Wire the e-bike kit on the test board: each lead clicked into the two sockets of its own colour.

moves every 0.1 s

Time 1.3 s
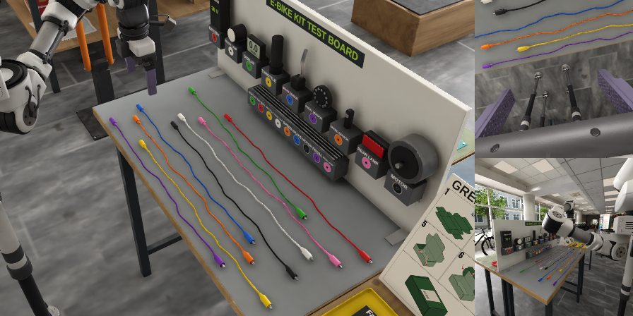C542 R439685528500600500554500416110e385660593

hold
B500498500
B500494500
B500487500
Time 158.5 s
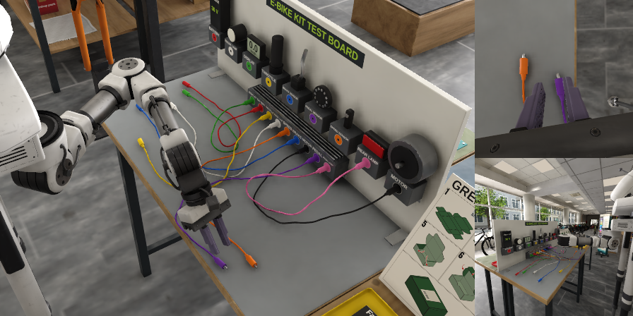C542 R489745445535587464428500430025e428695547

R494514499500502500500
hold
R500501500
hold
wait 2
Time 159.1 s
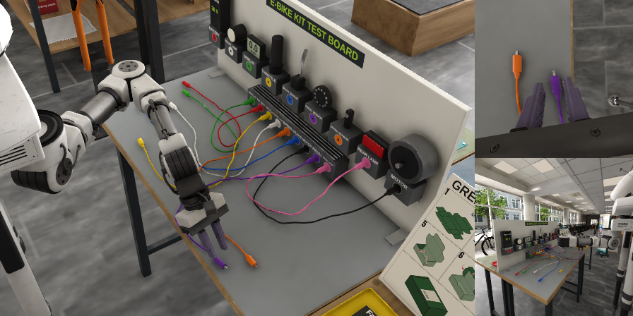C542 R488748445534587464427500431025e428696548

R501505499
R502512499
R502518498
R501521498
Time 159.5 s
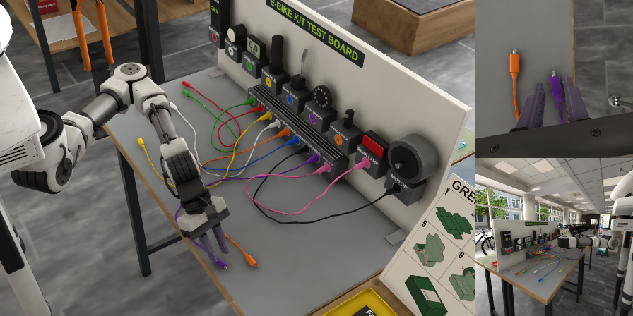C542 R488751445534587464427500431025e428699547

R500518499
R500513500
R500507500
R500504500
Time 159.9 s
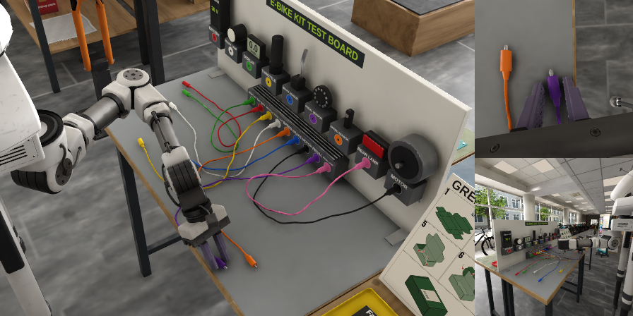C542 R488757444535586464427500431025e429703547

hold
hold
R500502500500500501475
hold
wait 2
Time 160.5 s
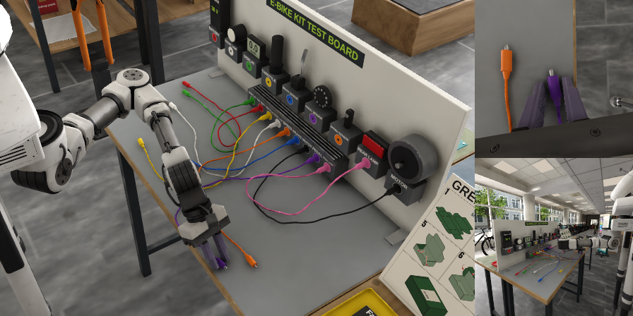C542 R489757445535587464428501431016e429703547

hold
hold
R499501499
R499495500
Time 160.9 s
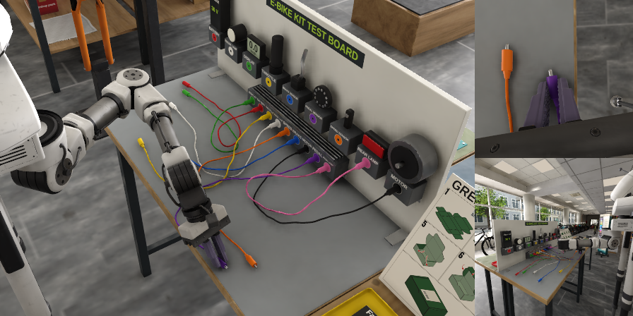C542 R488757444534587464427500431013e429703547

R498487501500498501500e499488502
R498473504500495500500
R498461506500493500500
R498453507500492500500
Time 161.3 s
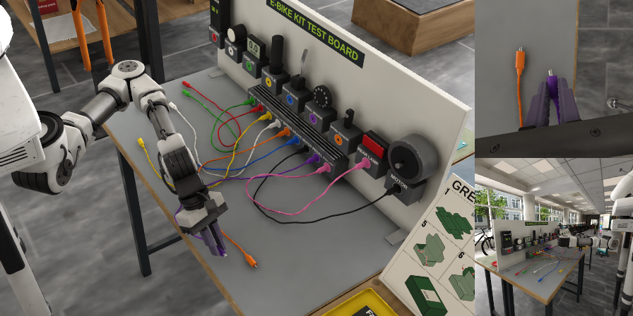C542 R488745446537587466433500426013e427696548

R499452508500491500500e494473501
R505454515500489500500e491473501
R514458524500486500500e487473502
R523464533500482500500
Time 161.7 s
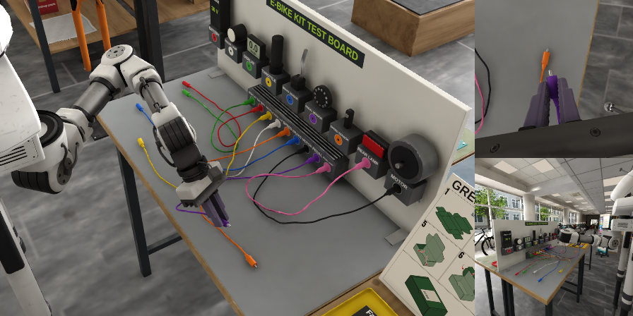C542 R491727453542587473446500416013e424686549

R529468538500480500500
R532471541500480500500
R533473542500480500500e493483499
R533476543500480500500e495483498
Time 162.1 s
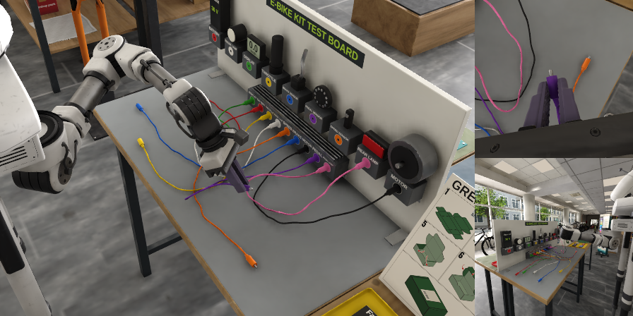C542 R504716469548587485472499404013e420679549

R533479544501479500500e498483497
R533483545501479500500e501485496
R533487545501479500500e504487495
R534492545500480500500e506490495
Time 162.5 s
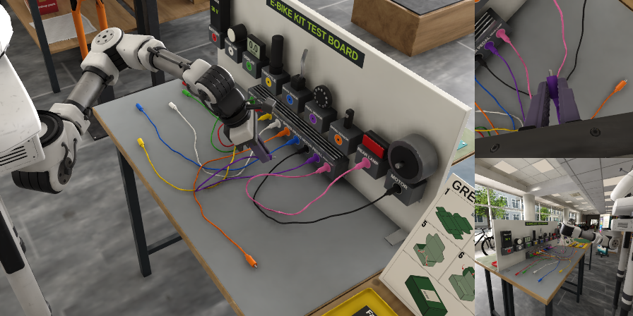C542 R517709487549587500500500400013e420673547

R534496546500480499500e509493494
R534499547501480499500e512495494
R534503547501479500500e515497493
R531507547500480500500e516499493
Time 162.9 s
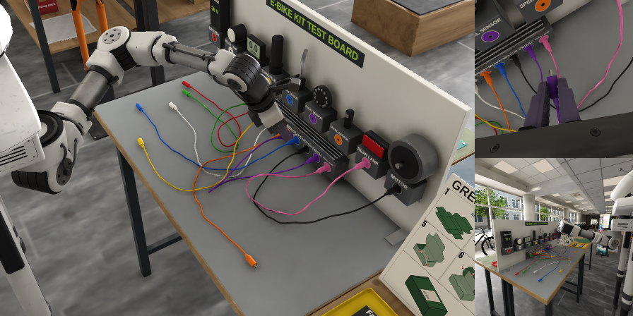C542 R531709506547587514528500404013e425671544

R527511547500481500500e515502494
R519516543501483500500e509506498
R511519538501485500500e505507500
R505518528501489500500
